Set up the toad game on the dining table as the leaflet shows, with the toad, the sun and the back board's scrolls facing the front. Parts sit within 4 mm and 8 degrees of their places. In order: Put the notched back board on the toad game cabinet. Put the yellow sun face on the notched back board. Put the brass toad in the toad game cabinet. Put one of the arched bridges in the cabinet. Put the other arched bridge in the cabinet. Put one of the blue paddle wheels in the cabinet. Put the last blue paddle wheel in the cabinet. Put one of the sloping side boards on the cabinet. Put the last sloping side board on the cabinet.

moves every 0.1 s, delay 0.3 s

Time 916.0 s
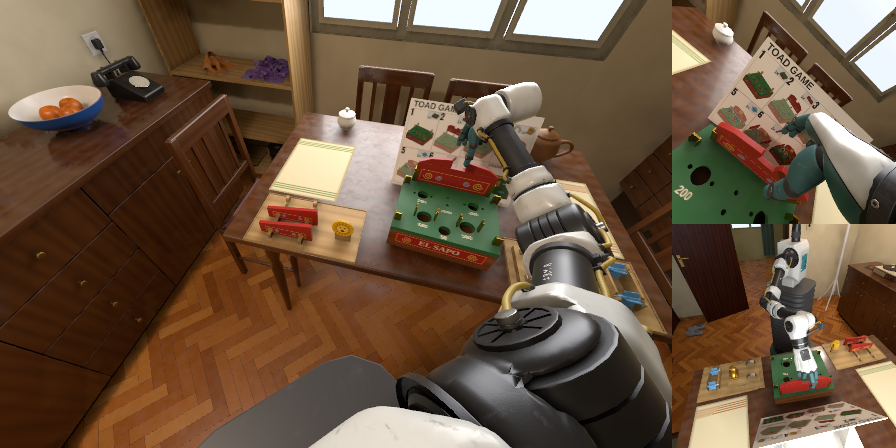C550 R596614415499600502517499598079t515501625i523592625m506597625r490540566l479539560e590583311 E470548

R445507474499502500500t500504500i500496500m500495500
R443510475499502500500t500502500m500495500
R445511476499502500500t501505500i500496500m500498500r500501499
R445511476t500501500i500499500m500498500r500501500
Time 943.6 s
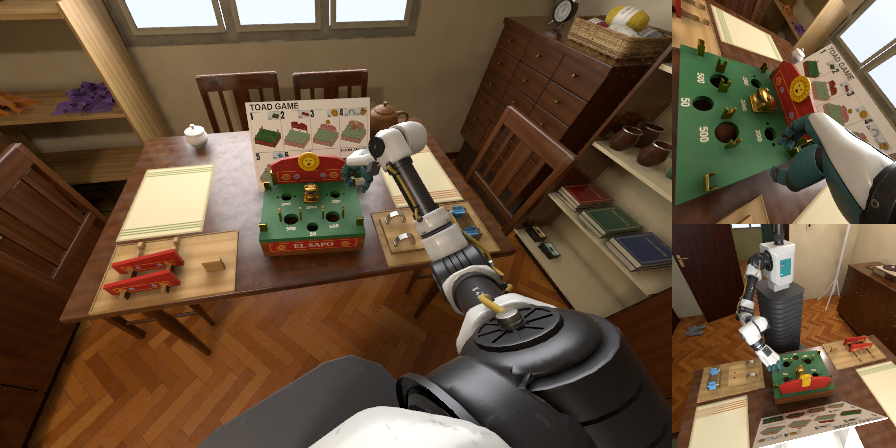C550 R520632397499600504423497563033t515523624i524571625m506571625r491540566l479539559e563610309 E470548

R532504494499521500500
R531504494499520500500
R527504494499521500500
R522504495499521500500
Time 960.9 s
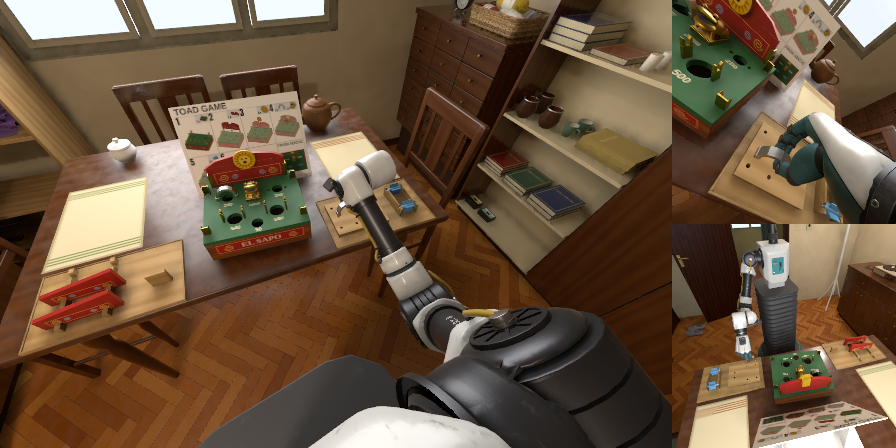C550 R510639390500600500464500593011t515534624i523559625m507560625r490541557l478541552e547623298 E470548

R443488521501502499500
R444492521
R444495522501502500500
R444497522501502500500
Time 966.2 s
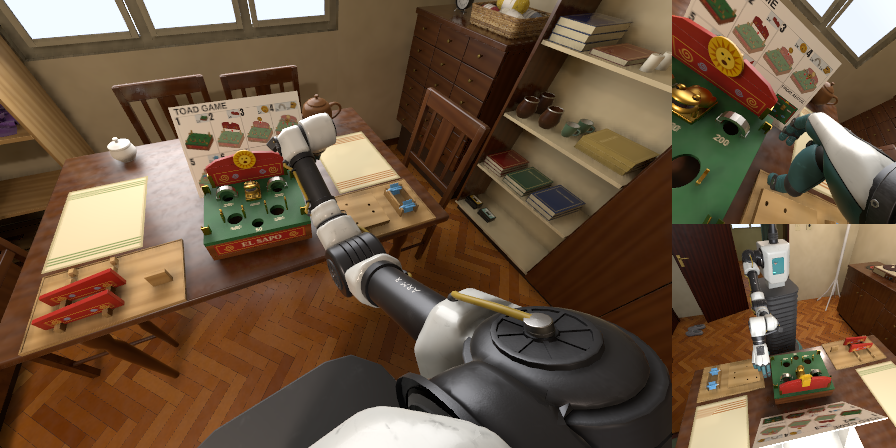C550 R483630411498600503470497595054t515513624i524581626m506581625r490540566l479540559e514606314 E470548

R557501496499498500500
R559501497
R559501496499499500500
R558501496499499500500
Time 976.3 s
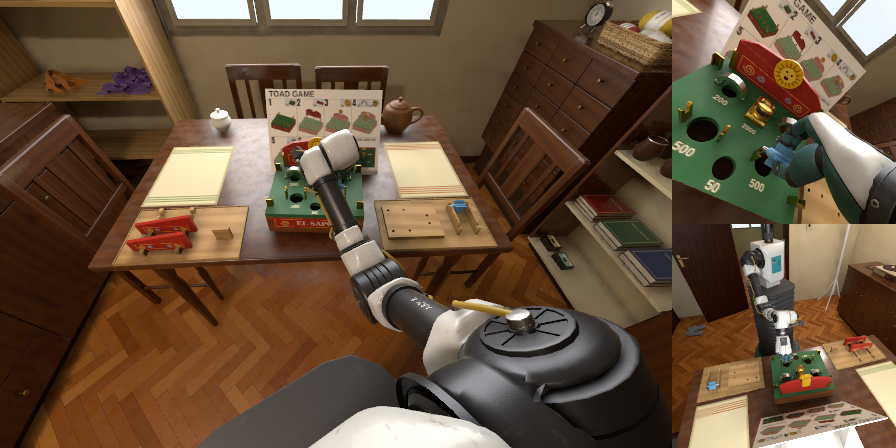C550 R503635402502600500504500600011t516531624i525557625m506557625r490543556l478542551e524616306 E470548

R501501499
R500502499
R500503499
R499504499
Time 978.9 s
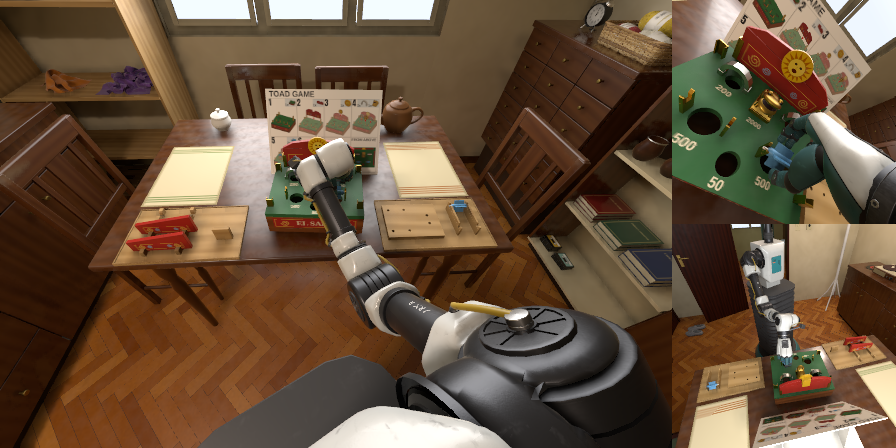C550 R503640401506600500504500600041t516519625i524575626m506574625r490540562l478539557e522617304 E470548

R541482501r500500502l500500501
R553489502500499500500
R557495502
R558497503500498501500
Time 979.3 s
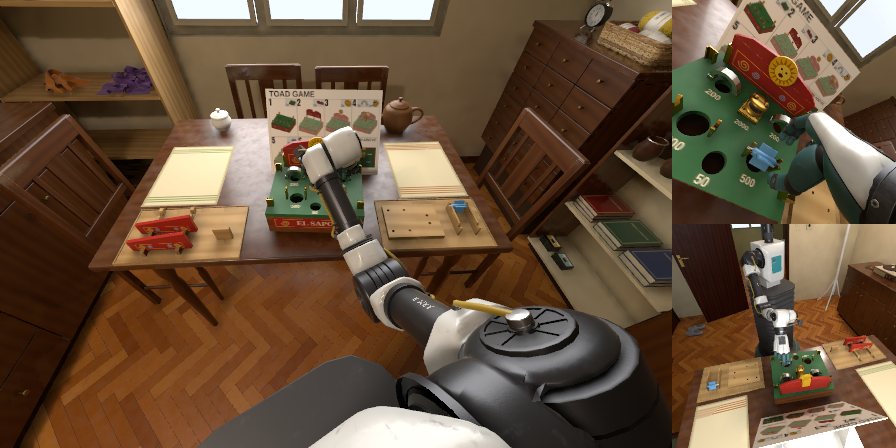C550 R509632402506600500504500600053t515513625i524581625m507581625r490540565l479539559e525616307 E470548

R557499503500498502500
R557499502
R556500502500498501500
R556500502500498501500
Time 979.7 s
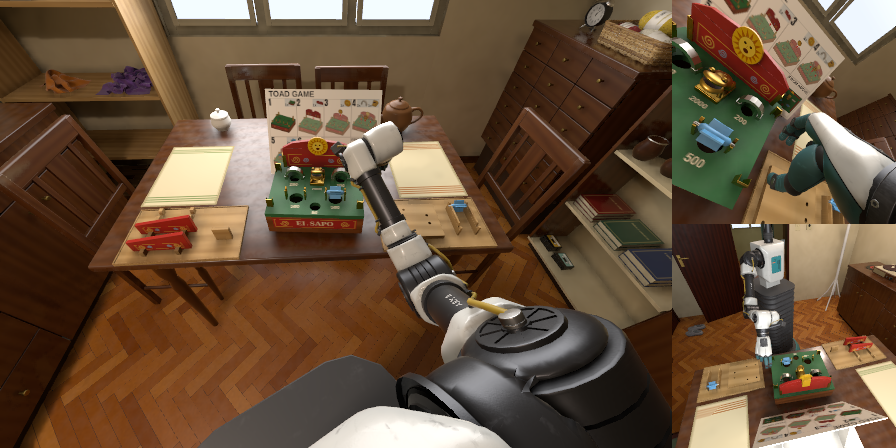C550 R531631403505600500502500600053t515513625i524581625m507581625r490540565l479539559e546616308 E470548

R556501502
R558501502500499501500
R557501502500499501500
R557500503500498501500
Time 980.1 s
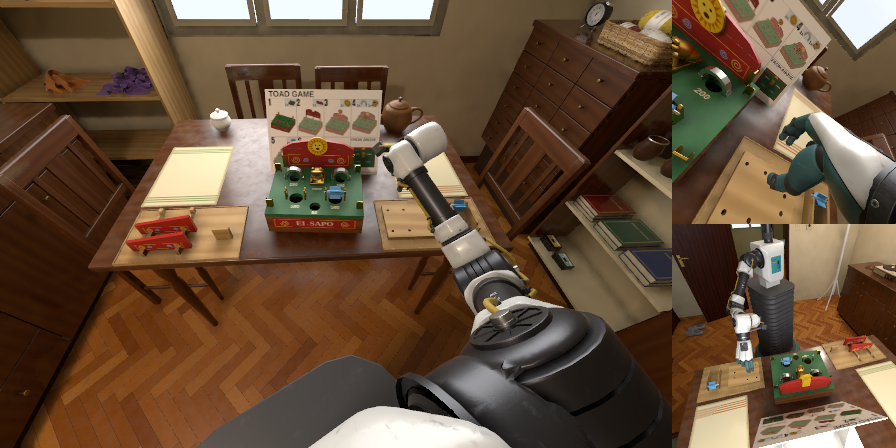C550 R553632404504600500500500600053t515513625i524581625m507581625r490540565l479539559e571608306 E470548

R557502503500498501500
R556505502501498502500
R556509502
R554513502500499501500
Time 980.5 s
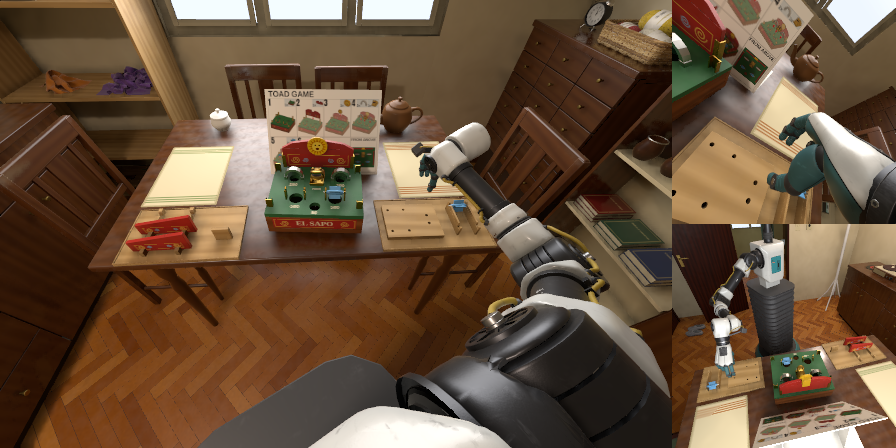C550 R575633406503600500498501600053t515513625i524581625m507581625r490540565l479539559e590595303 E470548

R548520502
R540527502500499500500
R528530500
R515527499
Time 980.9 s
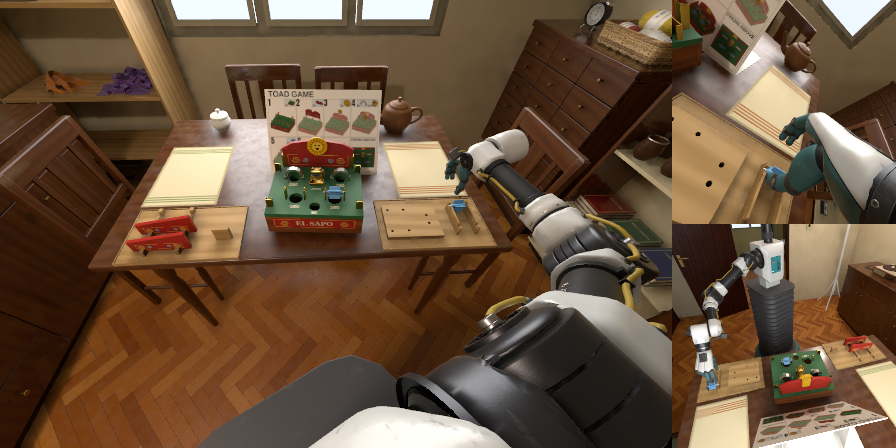C550 R597638407500600500496500600053t515513625i524581625m507581625r490540565l479539559e598585302 E470548

R505521498
R500513498
R499505498
hold
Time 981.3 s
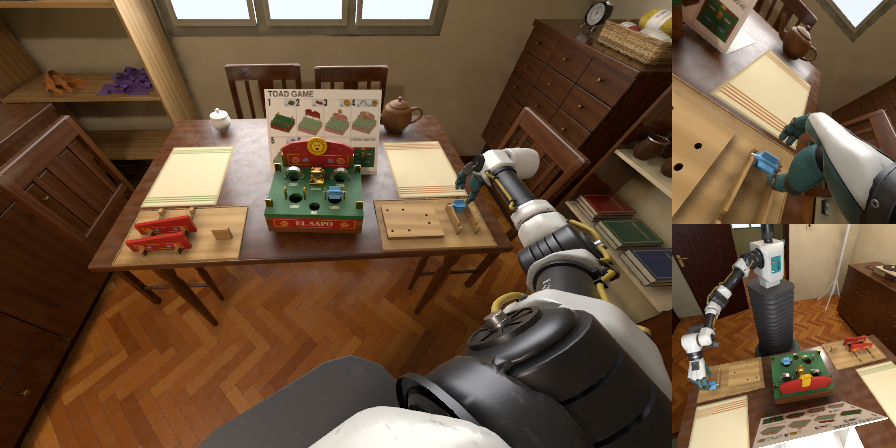C550 R608650408500600500495500600053t515513625i524581625m507581625r490540565l479539559e592589305 E470548

R499498498
hold
hold
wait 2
R498497498
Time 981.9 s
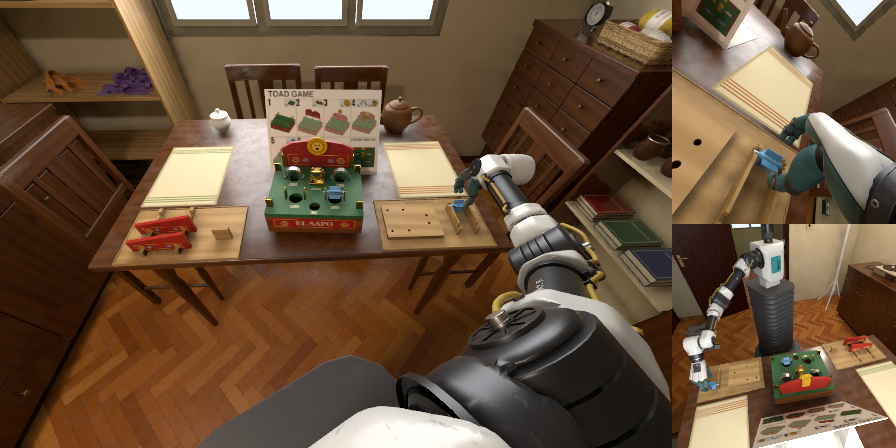C550 R608653408501600500495500600053t515513625i524581625m507581625r490540565l479539559e589592306 E470548

hold
R498497498
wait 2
R499497498
R499501498t500505500i500495500m500495500
R499508498
R499514499501500501500t500505500i500495500m500495500
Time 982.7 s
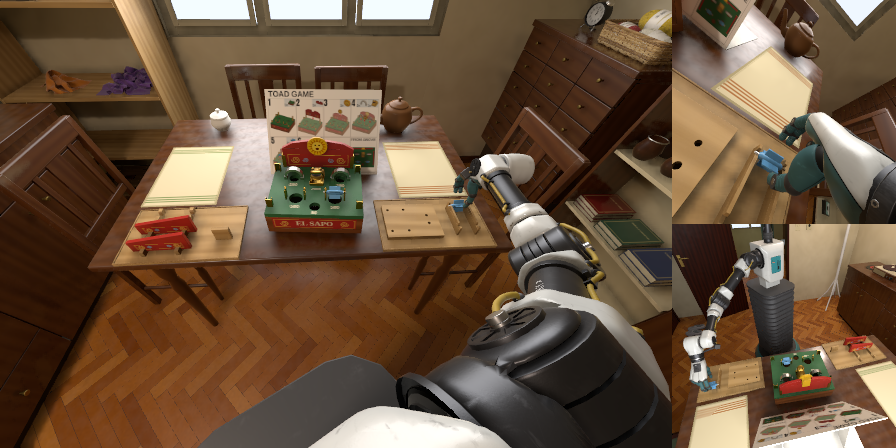C550 R608652408501600500495500600053t515513625i524581625m507581625r490540565l479539559e589592306 E470548

R499515499t500505500i500495500m500495500
R499512498i500495500m500495500
R499509498t499504500i500496500m500495500
R498504498t499505500i500496500m500495500
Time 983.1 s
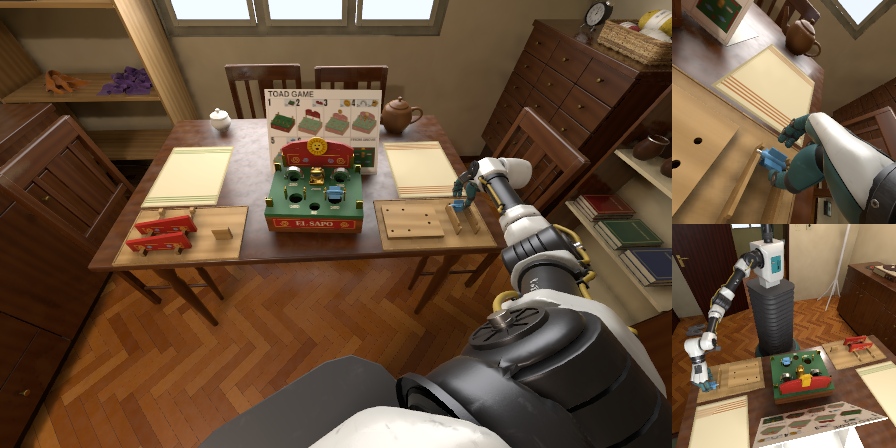C550 R608657408500600500495500600043t516518625i524576625m507575625r490540565l479539559e587593308 E470548

R498501498t500505500i500496500m500495500
Rt500505500i500496500m500494500
Rt500506500i500496500m500494500
R499497497t500506500i500496500m500494500
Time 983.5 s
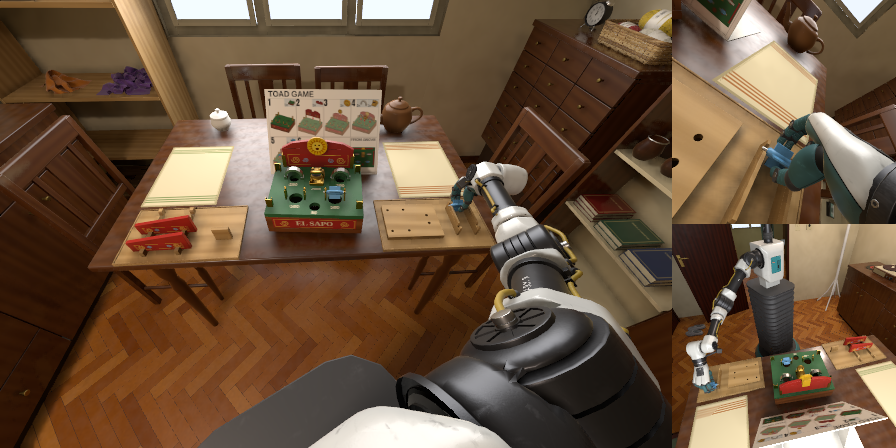C550 R608661408500600500495500600031t515524625i524570625m507569626r490540565l479539559e584594310 E470548

Rt500505500i500496500m500494500
Rt500506499i500496500m500494499
Rt500501499i500495500m500494499
Rt500504499i500499500m500498499
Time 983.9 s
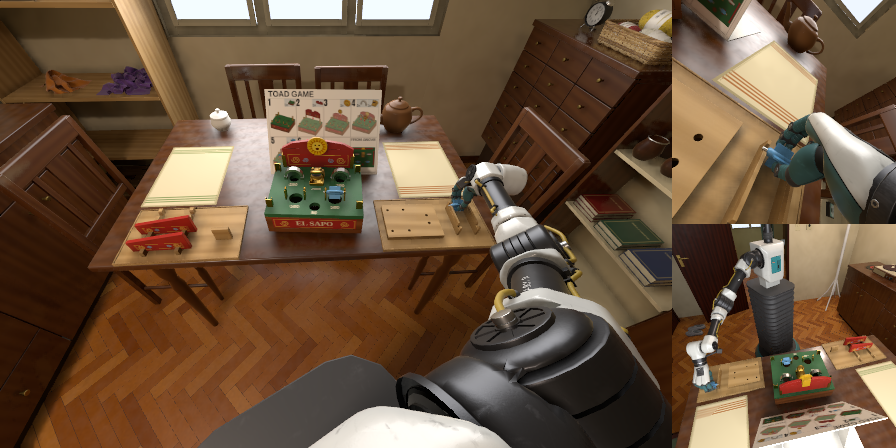C550 R608661408500600500495500600018t515530625i524565625m507561626r490540565l479539559e583594310 E470548

Rt501509498i499498499m499497499r500500499l500500499
Rt501515496i499497498m499496498r500500497l501500497
Rt501514496i499495498m499494497
Rr500500497l501501497
Rm500493497r500500497l500500497
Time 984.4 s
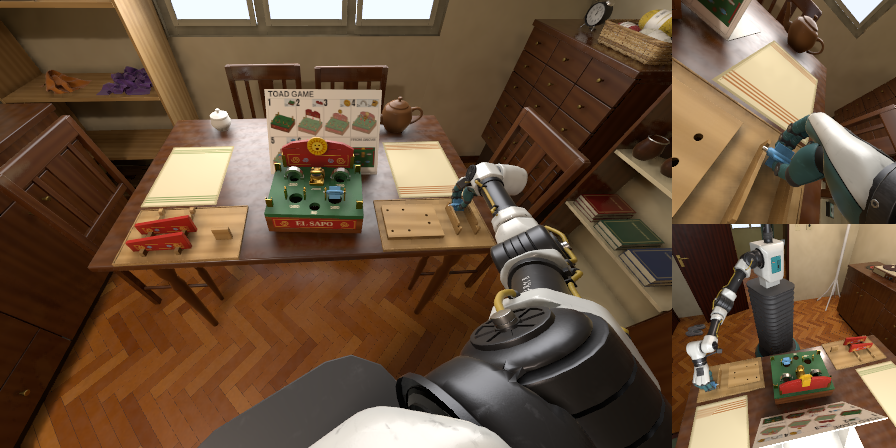C550 R608661408500600500495499600014t515532625i524562625m507558626r490540565l479539559e584594309 E470548

Rl500500498
R499495498r500500497l500500498
R499487498
R498477498r499501498l500501498
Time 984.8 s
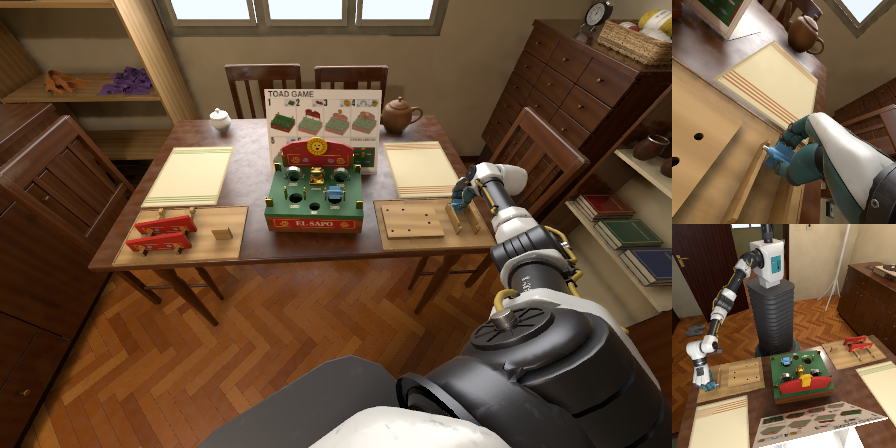C550 R608661408500600500495500600012t515533624i523562625m506558625r491540561l479539555e584594309 E470548

R496466497
R489460497
R478457497r500501499l500501499
R465459496
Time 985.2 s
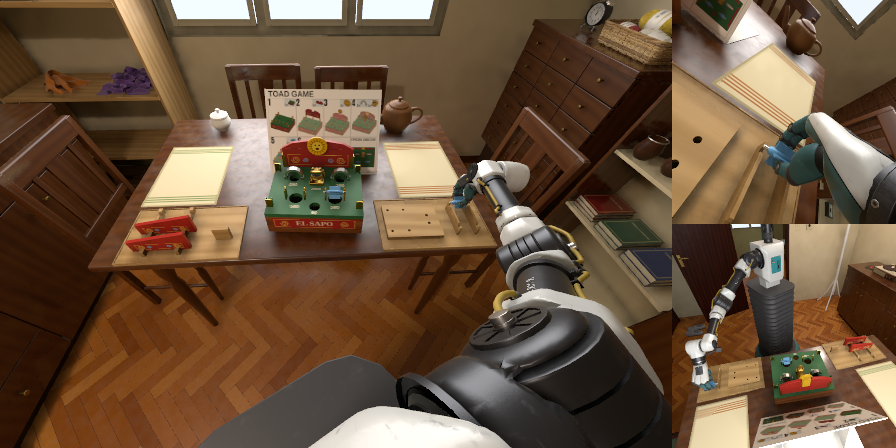C550 R608657408500600501495499600012t515534624i523562625m506558625r490540558l479540553e586593308 E470548

R455464495
R449471495r500501499l500501499
R445479496499501500500
R443484497500502500500
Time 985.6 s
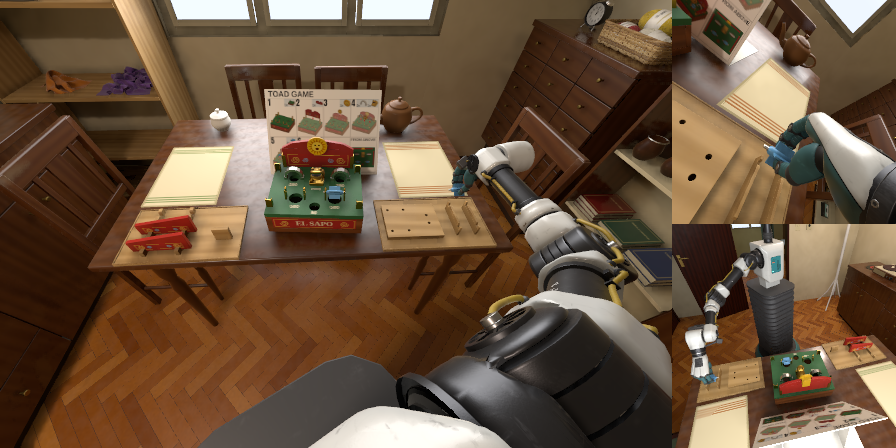C550 R600642408500600501495499600012t515534624i523562625m506558625r490541557l478541552e596587303 E470548

R441488497500502500500
R442491497500502500500
R441494496
R441495496500501500500
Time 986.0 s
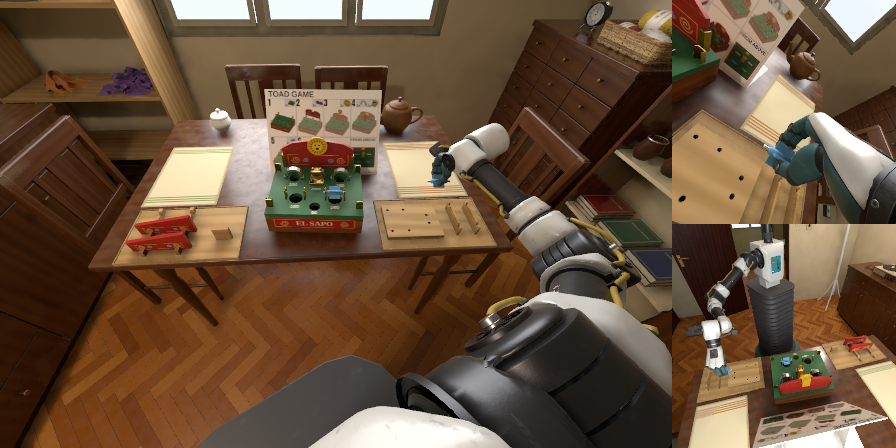C550 R579633407500600501496499600012t515534624i523562625m506558625r490542556l478542551e594590302 E470548

R441496496
R441496497500501500500
R441497497
R441497497500501499500
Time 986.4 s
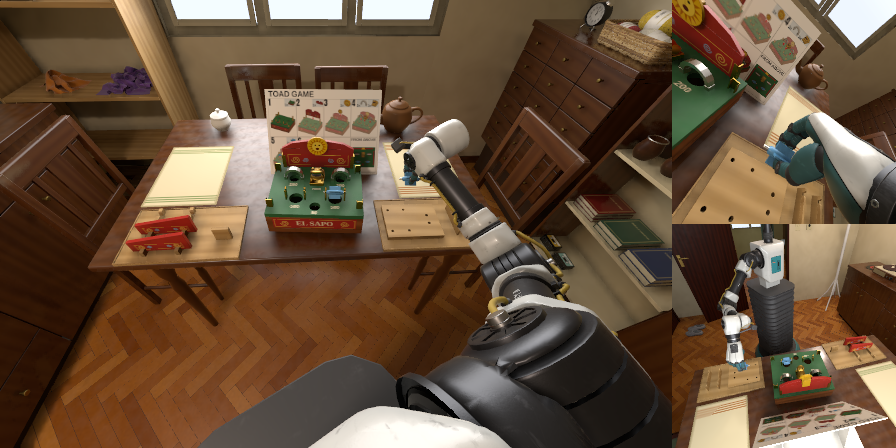C550 R557631406500600501499499600012t515534624i523562625m506558625r490542556l478542551e579603306 E470548

R442497496500501499500
R441497496
R442497496500501500500
R442497496500501500500
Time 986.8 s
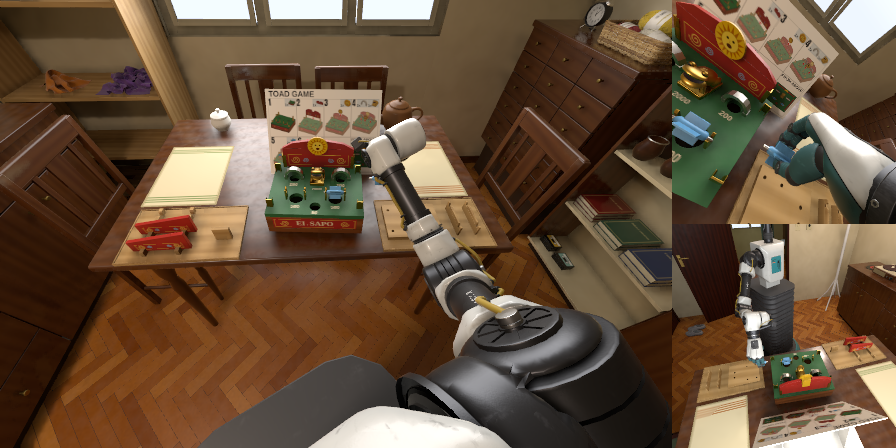C550 R534630405501600501500499600012t515534624i523562625m506558625r490542556l478542551e555613309 E470548

R442496496500502500500
R442496496
R442496496
R442497496501501500500
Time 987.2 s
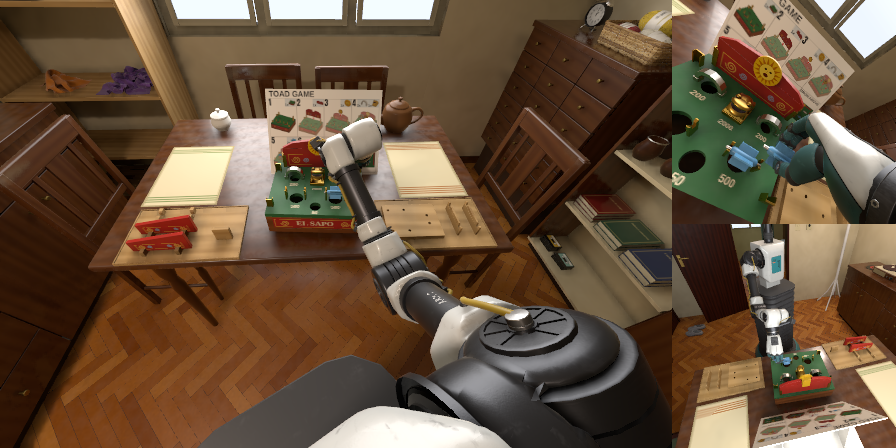C550 R511629404501600500501500600012t515534624i523562625m506558625r490542556l478542551e531615310 E470548

R445499497
R451503497501501500500
R463508497t500512497r500501499
R476512497
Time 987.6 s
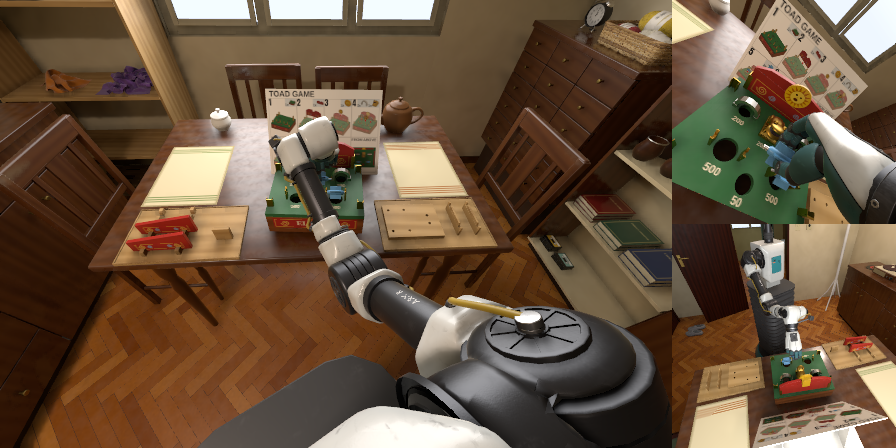C550 R488629403501600500503500600012t515534624i523562625m506558625r490542556l478542551e511610308 E470548

R490512498500500500500
R497508499
hold
R500500499
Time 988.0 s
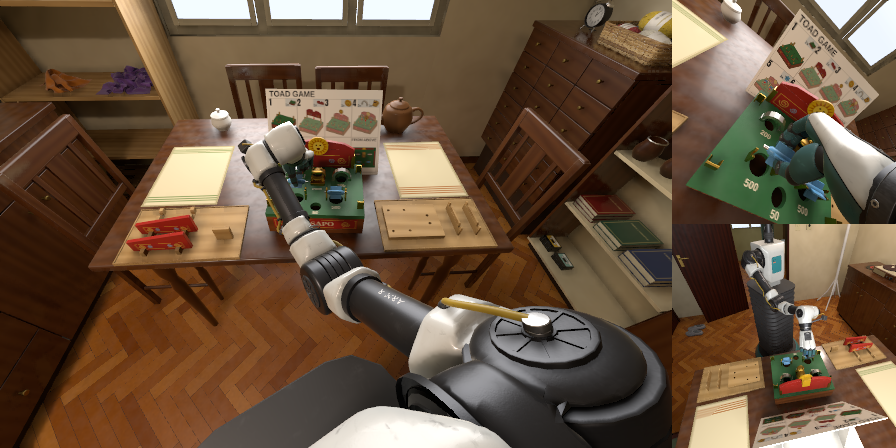C550 R473632402501600501504499600012t515534624i523562625m506558625r490543556l478542551e501606306 E470548

hold
hold
hold
hold
hold
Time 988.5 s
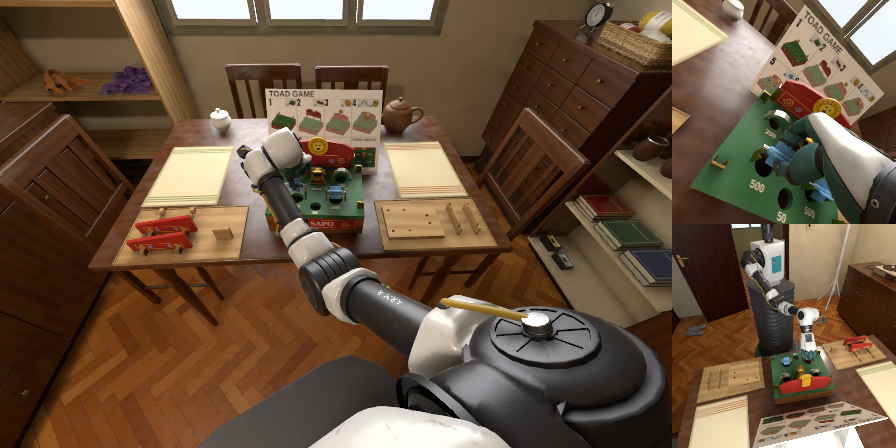C550 R472635402501600501504499600012t515534624i523562625m506558625r490543555l478542551e501606306 E470548

hold
R501498499
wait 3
R499498498
R499499497500498499500
R500500495500497498500
R500501496500497498500
R500501497t499512496
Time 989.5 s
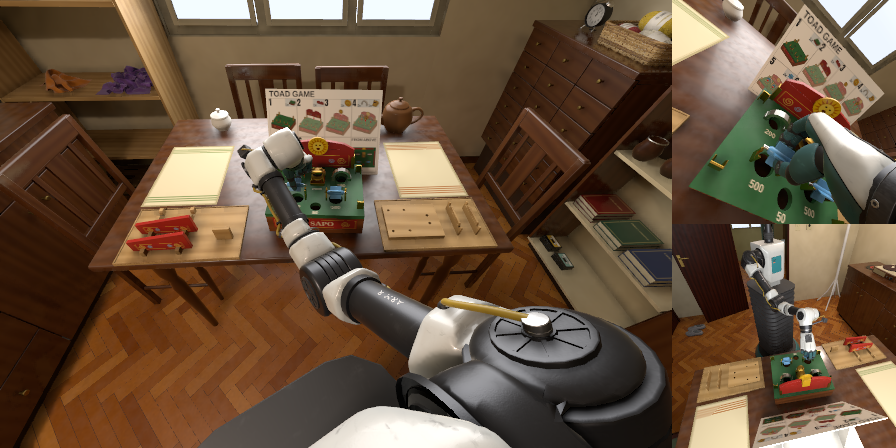C550 R472635403501600501504499600012t515534624i523562625m506558625r490543555l478542551e501606306 E470548

R500501498
R500502498
R500503499
R500504499
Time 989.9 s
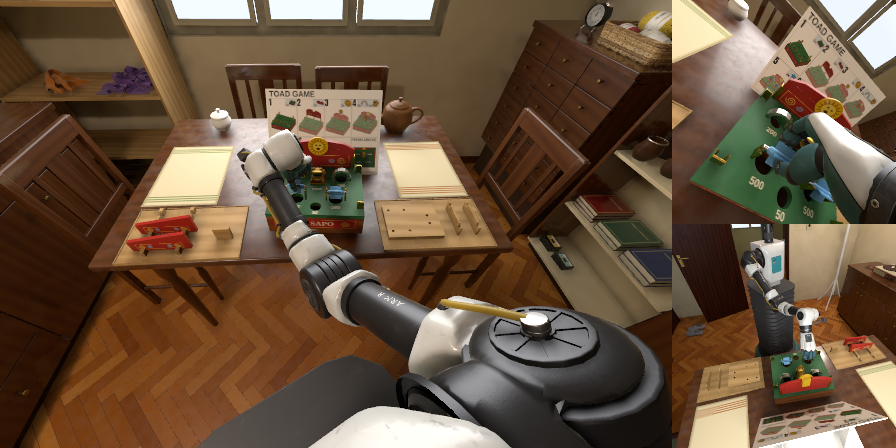C550 R473636402503600501501499600012t515534624i523562625m506558625r490543555l478542551e501607305 E470548

R500504499
R500504498
R500504498
R500505499
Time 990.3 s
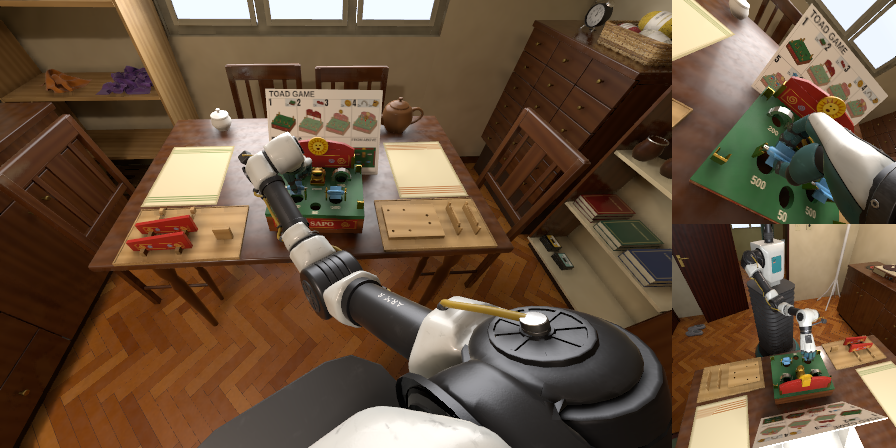C550 R473638402503600501501499600011t515534624i523562625m506558625r490543555l478542551e502608305 E470548

R500506499
R500503499
hold
Rt500511497m499492496
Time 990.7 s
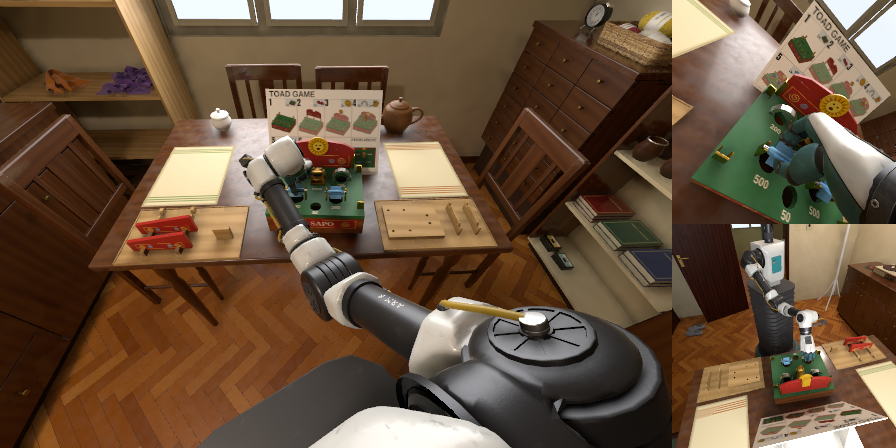C550 R473640402503600501501499600011t515534624i523562625m506558625r490543555l478542551e502608305 E470548

hold
hold
Rt500507498i500498500m500495498
R500498499t500501500i500499500m500499500
Rt500498500i500502500m500502500
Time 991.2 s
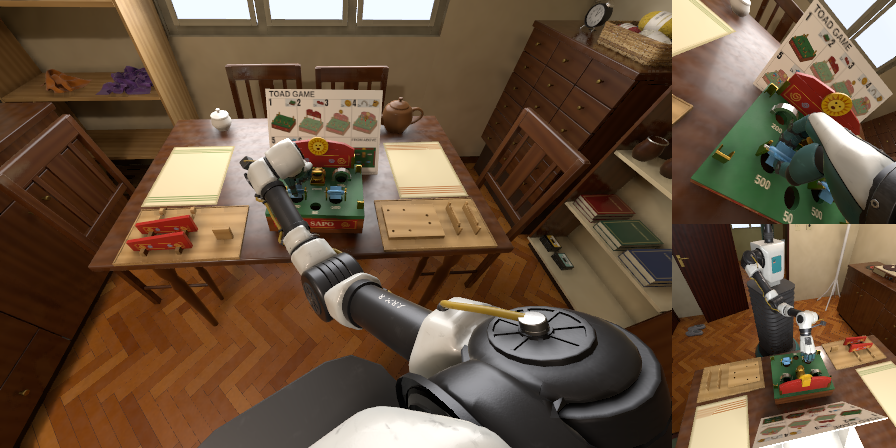C550 R473641402503600501501499600011t514534624i523561625m506558625r490543555l478542551e502608305 E470548

R500497499t500496500i500504500m500504500
Rt500492500i500509500m500510500r500499501l500499501
Rt500486500i500511500m500514500r500499502
Rt500490500i500507500r500499505l501498505
Rr500499504l501499503
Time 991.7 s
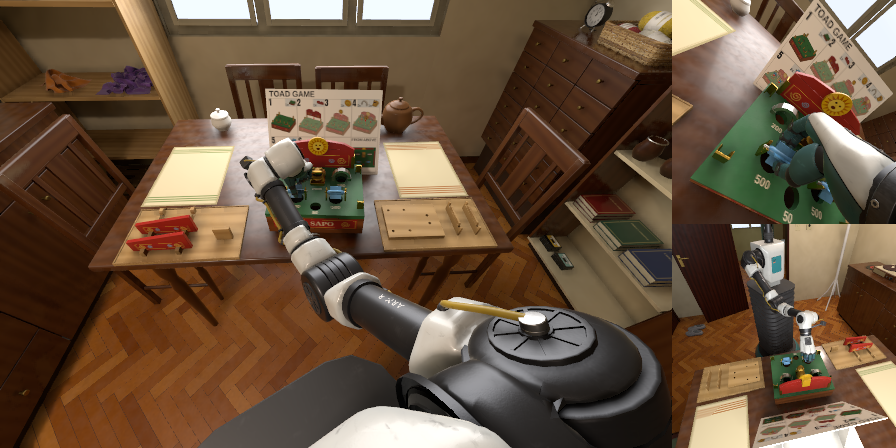C550 R473641402503600500501500600018t514531624i523565625m506562625r490543556l478542551e502608305 E470548

Rr500499507l501499506
R499494498i500501500
R499487498t501500500r500499504l500499504
R499480499
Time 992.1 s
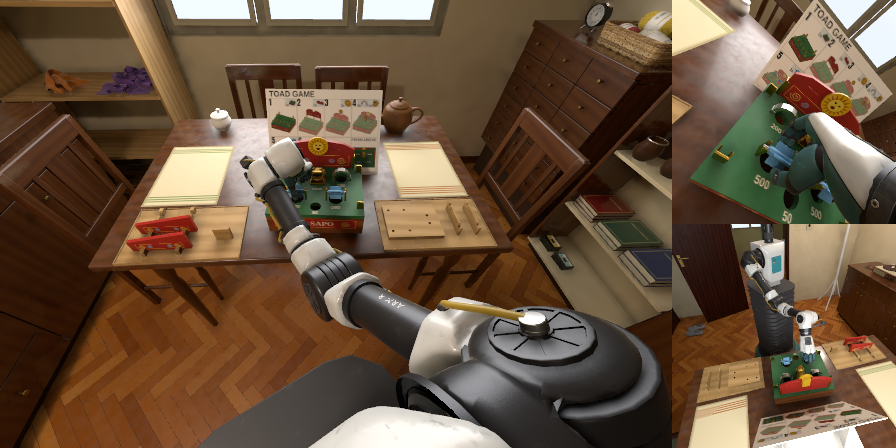C550 R473641402503600501501499600040t514520624i523573625m506575625r490541560l479540555e502608305 E470548

R500475499
R500475499
R500478498
R499484499
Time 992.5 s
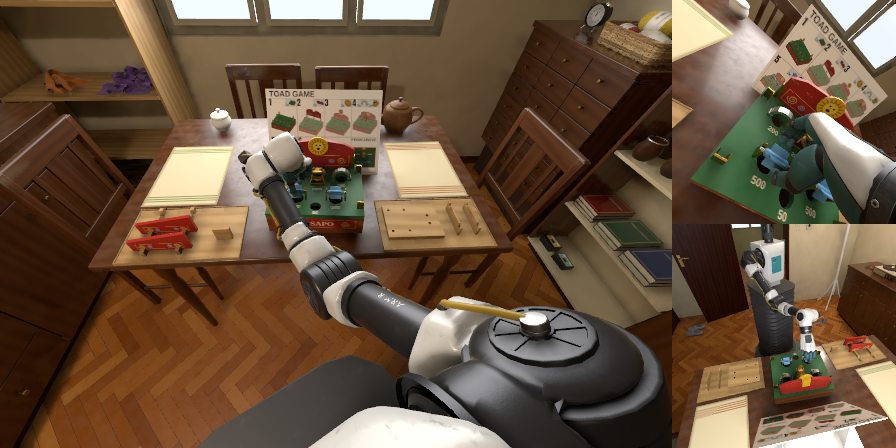C550 R472636402503600501501499600040t515519624i524574625m506575625r490540565l478539559e501608305 E470548

hold
Rr500500501
R500499498
hold
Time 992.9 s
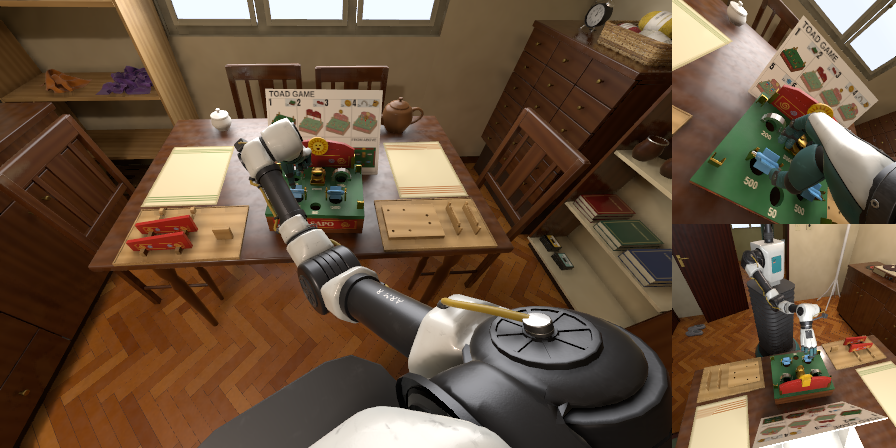C550 R473629402503600501501499600040t515519624i524574625m506575625r490540565l478539560e500605306 E470548

hold
Rt500496501i500505502m500502500
Rt500487501i499514502m500510501r500498511l501499504
Rt500477500i498524500m499521501r498512540l501501526
Rt500476499i498523498m498526500r496546553l497524546
Rt500481498i498514498m498521499r496564539l492560538
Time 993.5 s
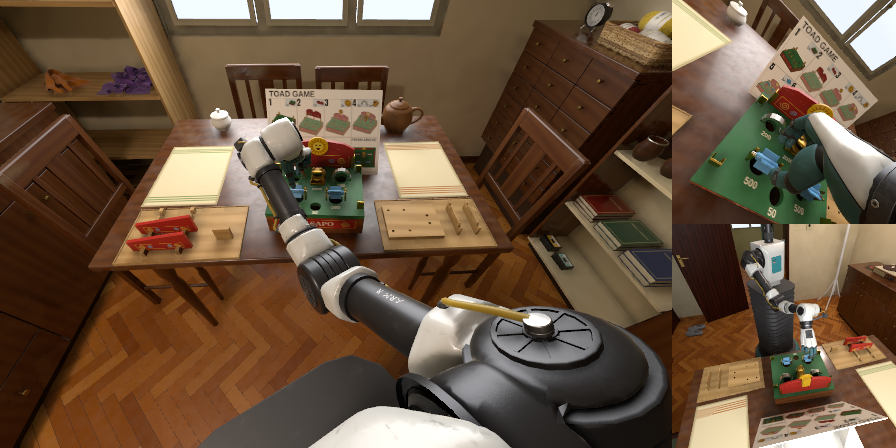C550 R473629401503600501501499600042t515518624i524576626m506575625r490540566l478539560e500605307 E470548

Ri499507498r499552513l492561514
Rr501522500l497535497
Rr501509499l500513494
Rl500507496 B500500501
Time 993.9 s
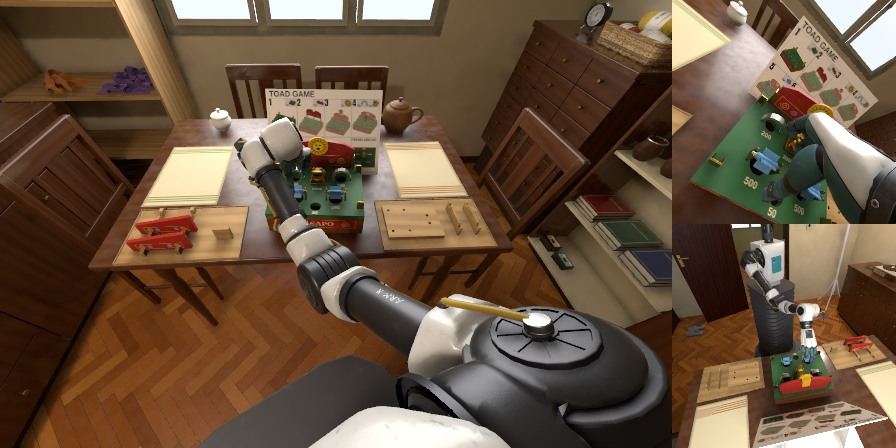C550 R473629401503600501501499600096t515491624i521603625m505602626r487580622l475564608e500605307 E470548

B502502508
B506506521
B510511536
B513515549
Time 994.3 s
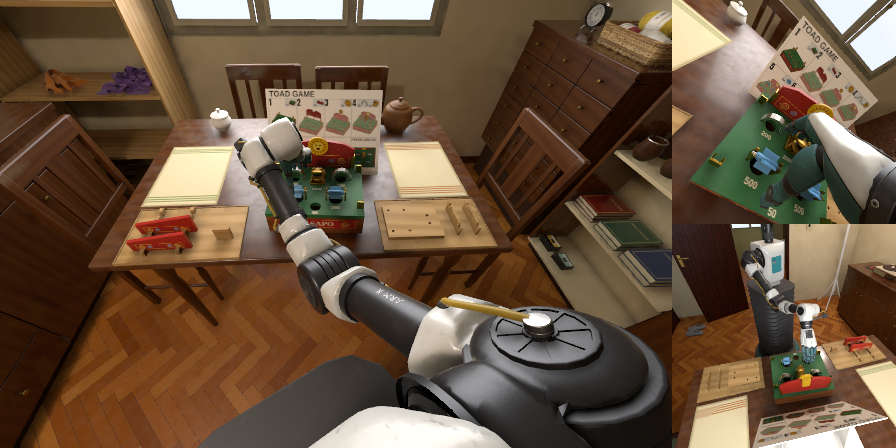C550 R473629401503600501501499600096t515488623i521603625m504606626r487606622l472603603e500605307 E470548

B516518561
B518521570
B520523575
B520523576
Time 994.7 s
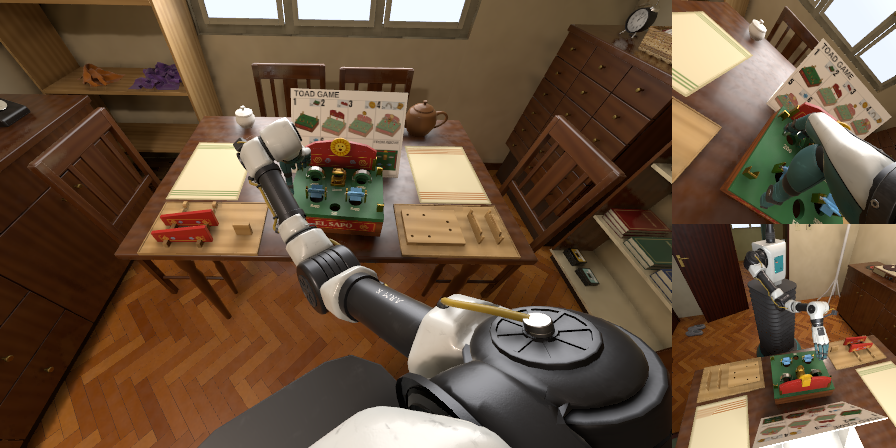C550 R472629402503600501501499600096t515488623i521603625m504606626r487606622l472602603e499605307 E470548

B519522574
B518521570
B516519562
B513516552
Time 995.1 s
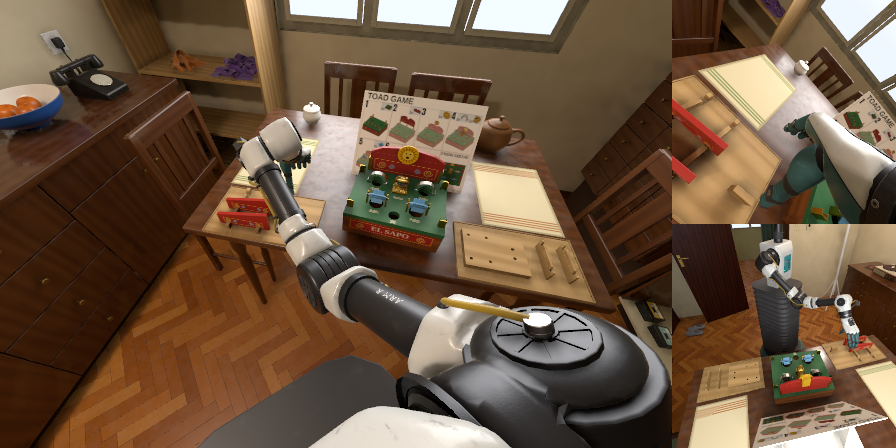C550 R472629401504600501501499600096t515488623i521603625m504606626r487606622l472602603e500605306 E470548

B510511538
B506506523
hold
hold
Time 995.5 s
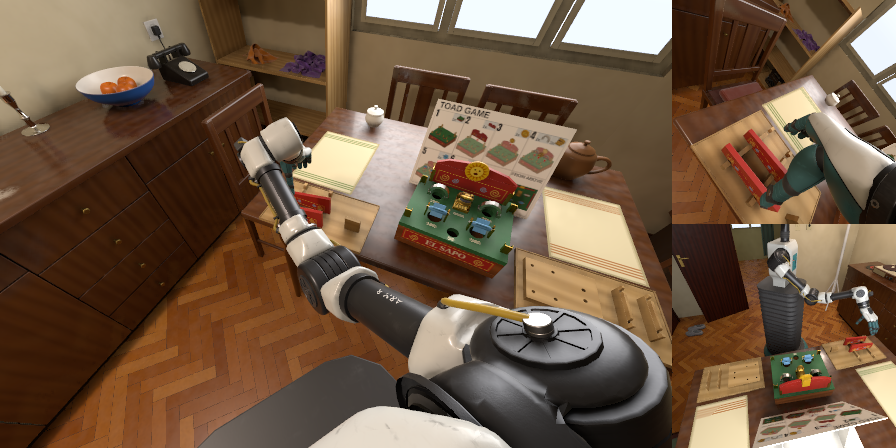C550 R473629401504600501501499600096t515488623i521603625m504606626r487606622l472602603e501605306 E470548

hold
hold
hold
hold
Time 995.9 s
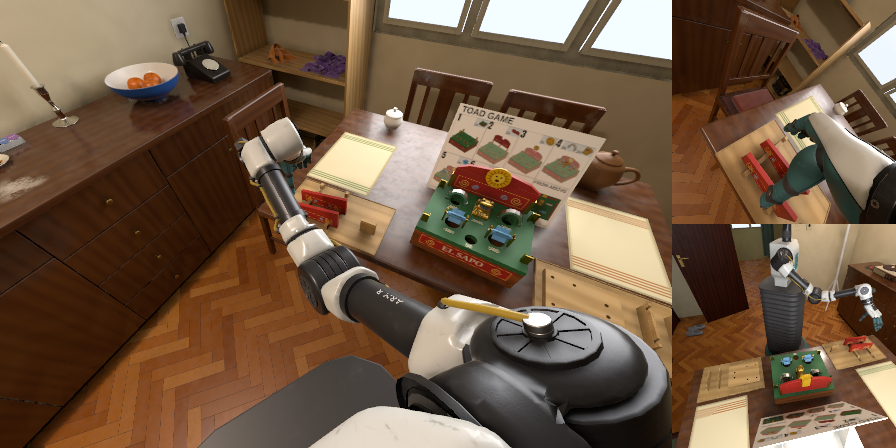C550 R473629401504600501501499600096t515488623i521603625m504606626r487606622l472602603e501606306 E470548

hold
hold
hold
hold
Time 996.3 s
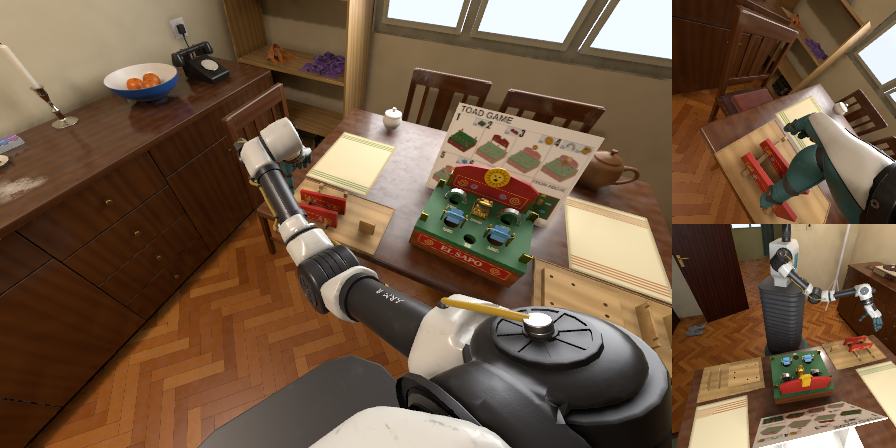C550 R473629402503600501501499600096t515488623i521603625m504606626r487606622l472602603e500605307 E470548

hold
R505504497500504500500t500514501i500492500m500490499r500491500l500492504
R511510495500508501500t500517501i500489500m500488499r500489500l500489505
R518518492500513501500t500514501i500489500m500488500r500489499l500489505
